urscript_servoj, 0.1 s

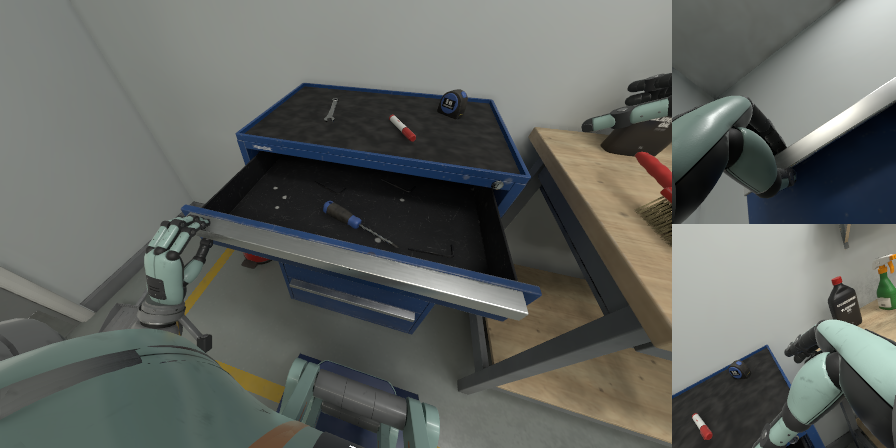R joints 58 60 -22 140 -131 86 -66, 502 -224 293, 60 63 -50, 77 -63 13, 96, tips 15 -12 123, 21 106 124, 4 106 125, -13 107 122. L joints -49 12 21 136 16 40 9, 321 339 79, 100 0 2, 2 1 -100, 12, tips 14 -36 123, 17 -62 124, 4 -63 124, -13 -63 121. Torso joints 288. Camera 123 23 396, 65 20 -73, 29 -96 0
servoj([1.0197, 1.0550, -0.3828, 2.4461, -2.2938, 1.5007, -1.1545]) # right
rq_move(0) # right
set_thumb([0.015, -0.012, 0.123]) # right
set_index([0.021, 0.106, 0.124]) # right
set_middle([0.004, 0.106, 0.125]) # right
set_ring([-0.013, 0.107, 0.122]) # right
servoj([-0.8556, 0.2072, 0.3715, 2.3662, 0.2796, 0.6908, 0.1614]) # left
rq_move(224) # left
set_thumb([0.014, -0.036, 0.123]) # left
set_index([0.017, -0.062, 0.124]) # left
set_middle([0.004, -0.063, 0.124]) # left
set_ring([-0.013, -0.063, 0.121]) # left
set_torso([0.288])

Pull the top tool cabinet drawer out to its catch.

servoj([1.0208, 1.0540, -0.3839, 2.4461, -2.2947, 1.5020, -1.1544]) # right
servoj([-1.0205, 0.1694, 0.4037, 2.3968, 0.2797, 0.8089, 0.1952]) # left
rq_move(255) # left
set_thumb([0.020, -0.073, 0.103]) # left
set_index([0.020, -0.038, 0.114]) # left
set_middle([0.005, -0.050, 0.119]) # left
set_ring([-0.012, -0.056, 0.119]) # left
